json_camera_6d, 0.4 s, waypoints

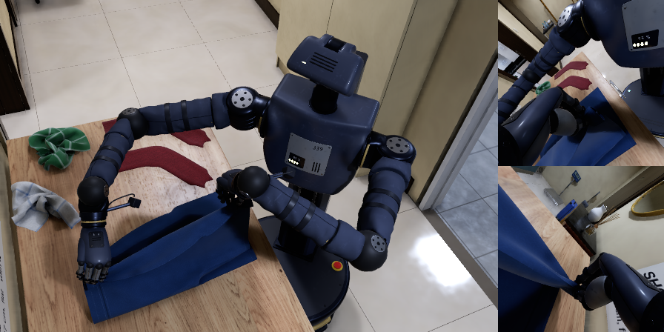R -377 281 1215, -24 81 53, 36 58 -73, 1, tips 15 31 124, 21 47 125, 2 46 125, -13 47 121, -28 49 109. L -28 90 1289, -6 67 74, 38 70 -60, 0, tips 14 -41 124, 22 -54 126, 3 -53 127, -13 -47 121, -28 -49 109. Base. Camera 2046, 6 -67 -74
{"right": {"position": [-0.377, 0.281, 1.215], "rotation": [0.901, -0.012, 0.434, 0.360, 0.580, -0.731], "gripper": 0.001, "thumb": [0.015, 0.031, 0.124], "index": [0.021, 0.047, 0.125], "middle": [0.002, 0.046, 0.125], "ring": [-0.013, 0.047, 0.121], "little": [-0.028, 0.049, 0.109]}, "left": {"position": [-0.028, 0.090, 1.289], "rotation": [0.922, -0.246, 0.299, 0.382, 0.700, -0.603], "gripper": 0.000, "thumb": [0.014, -0.041, 0.124], "index": [0.022, -0.054, 0.126], "middle": [0.003, -0.053, 0.127], "ring": [-0.013, -0.047, 0.121], "little": [-0.028, -0.049, 0.109]}, "base": [0.000, 0.000, 0.000]}

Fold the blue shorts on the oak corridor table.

{"right": {"position": [-0.390, 0.273, 1.248], "rotation": [0.899, -0.016, 0.438, 0.370, 0.563, -0.739], "gripper": 0.000, "thumb": [0.019, 0.061, 0.111], "index": [0.019, 0.030, 0.116], "middle": [0.005, 0.038, 0.121], "ring": [-0.012, 0.047, 0.121], "little": [-0.028, 0.050, 0.109]}, "left": {"position": [-0.051, 0.077, 1.349], "rotation": [0.922, -0.245, 0.301, 0.382, 0.702, -0.601], "gripper": 0.000, "thumb": [0.020, -0.074, 0.108], "index": [0.019, -0.035, 0.117], "middle": [0.005, -0.041, 0.121], "ring": [-0.012, -0.048, 0.122], "little": [-0.028, -0.049, 0.109]}, "base": [0.000, 0.000, 0.000]}
